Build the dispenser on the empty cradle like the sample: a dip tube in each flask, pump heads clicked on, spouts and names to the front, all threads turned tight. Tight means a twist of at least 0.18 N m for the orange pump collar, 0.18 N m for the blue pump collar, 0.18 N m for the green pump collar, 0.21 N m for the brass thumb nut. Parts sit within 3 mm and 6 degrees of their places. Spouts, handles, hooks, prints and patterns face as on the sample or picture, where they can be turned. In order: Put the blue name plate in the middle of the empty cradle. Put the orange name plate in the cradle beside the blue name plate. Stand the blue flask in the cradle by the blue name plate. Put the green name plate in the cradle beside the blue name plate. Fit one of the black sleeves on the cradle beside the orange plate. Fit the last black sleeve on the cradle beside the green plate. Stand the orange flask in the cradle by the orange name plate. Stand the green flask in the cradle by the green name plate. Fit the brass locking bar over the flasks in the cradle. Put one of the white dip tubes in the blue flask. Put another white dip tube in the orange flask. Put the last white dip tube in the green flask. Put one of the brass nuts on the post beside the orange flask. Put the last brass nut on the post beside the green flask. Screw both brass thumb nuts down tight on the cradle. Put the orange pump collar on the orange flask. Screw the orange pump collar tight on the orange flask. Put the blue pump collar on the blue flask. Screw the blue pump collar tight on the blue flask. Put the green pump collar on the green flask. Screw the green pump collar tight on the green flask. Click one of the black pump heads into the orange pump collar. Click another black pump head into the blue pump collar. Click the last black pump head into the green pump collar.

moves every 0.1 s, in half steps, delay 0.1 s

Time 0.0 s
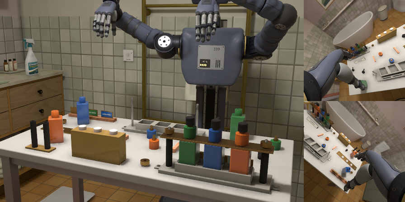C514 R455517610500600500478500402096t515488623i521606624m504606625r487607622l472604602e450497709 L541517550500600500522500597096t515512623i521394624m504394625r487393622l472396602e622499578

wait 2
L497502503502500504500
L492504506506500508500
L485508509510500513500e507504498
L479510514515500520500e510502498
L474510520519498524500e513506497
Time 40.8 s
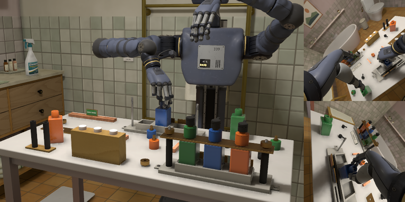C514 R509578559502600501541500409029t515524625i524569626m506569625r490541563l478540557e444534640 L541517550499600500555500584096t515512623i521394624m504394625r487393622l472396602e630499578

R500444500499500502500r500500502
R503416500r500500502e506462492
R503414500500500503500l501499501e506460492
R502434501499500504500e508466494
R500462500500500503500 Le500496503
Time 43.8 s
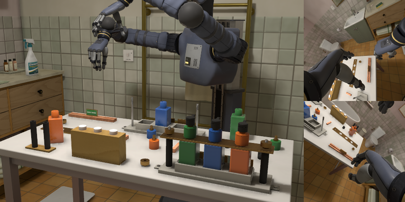C514 R439557653500600500457500410029t515524625i524569626m506569625r490541566l479539560e456524750 L452517624500600500599500513096t515512623i521394624m504394625r487393622l472396602e534498573

R501500498 B500500438
B500500444
L503500497 B500500450
B500500458
B500500466
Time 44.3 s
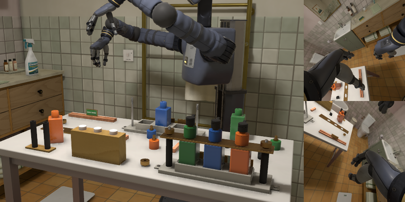C514 R436557684500600500438500421029t515524625i524569626m506569625r490541566l479539560e474524776 L443517652500600500600500491096t515512623i521394624m504394625r487393622l472396602e511498585

R500500497 B500500474
B500500482
R501500496 L501500496 B500500491
B503500498
B512500501
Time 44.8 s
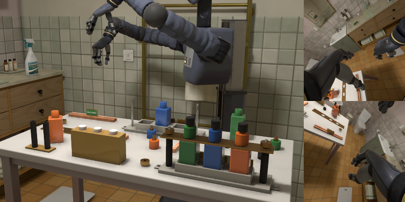C514 R436557693500600500433500426029t515524625i524569626m506569625r490541566l479539560e483524784 L441517661500600500599500484096t515512623i521394624m504394625r487393622l472396602e502498591

L497500497 B524500501
B535500501
B545500501
B553500501
L498502499498500499500 B559500500
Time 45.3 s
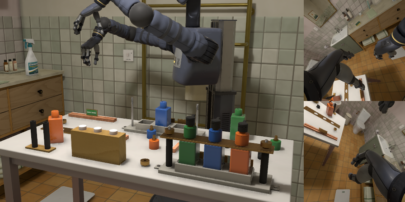C514 R419557690500600500433500426029t515524625i524569626m506569625r490541566l479539560e468524781 L424517657500600500599501484096t515512623i521394624m504394625r487393622l472396602e488498588

B563500500
B565500500
B564500501
B561500501
B555500501
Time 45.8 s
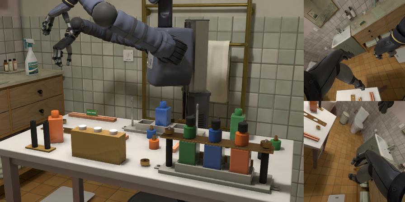C514 R385557683500600500433500426029t515524625i524569626m506569625r490541566l479539560e435524774 L389517651500600500599500484096t515512623i521394624m504394625r487393622l472396602e455498582

B548500500
B539500500
B529500500
B517500500
B506500501
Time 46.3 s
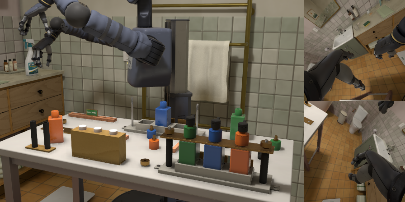C514 R363558678501600500433501426029t515524625i524569626m506569625r490541566l479539560e411524770 L368517646500600500599500484096t515512623i521394624m504394625r487393622l472396602e431498577

B500500505
B499500513
B500500522
R495502496 B500500531
R497502495 L497502495 B500500538
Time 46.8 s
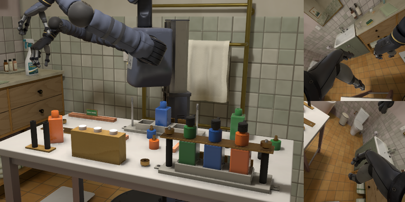C514 R363557672500600500437500422029t515524625i524569626m506569625r490541566l479539560e406524766 L369517640500600500599500489096t515512623i521394624m504394625r487393622l472396602e433498574

B500500545
B500500552
B500500559
R500500497 L500500497 B500500564
B500500569
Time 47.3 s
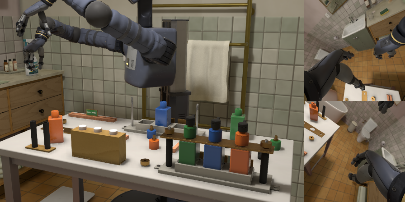C514 R365557645500600500453500412029t515524625i524569626m506569625r490541566l479539560e390524747 L377517615500600500600500508096t515512623i521394624m504394625r487393622l472396602e451498563

B500500573
R503498500 L504498498500498500500 B500500576
B500500579
B500500582
B500500583
